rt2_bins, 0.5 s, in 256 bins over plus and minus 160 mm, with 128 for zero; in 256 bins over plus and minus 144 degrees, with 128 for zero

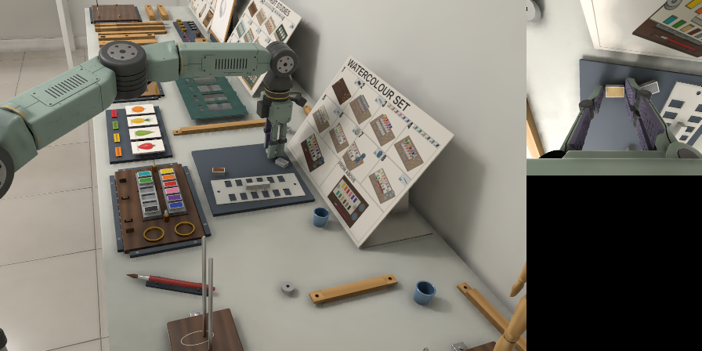R 857 260 34, 0 0 -100, 11 -99 0, 35. Base. Camera 460 -692 667, 30 76 -58, 94 -32 7

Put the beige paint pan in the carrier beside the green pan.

0 128 128 128 128 128 128 203 128 128 128
